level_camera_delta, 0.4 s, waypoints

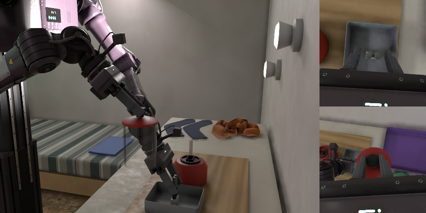R -48 158 680, 71 71 -2, -2 0 -100, 27. L 47 426 822, 48 87 -14, -29 0 -96, 52. Camera 1285, 0 22 98, 100 0 0

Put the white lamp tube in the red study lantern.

R500500500500500500473 L479460510500500500500
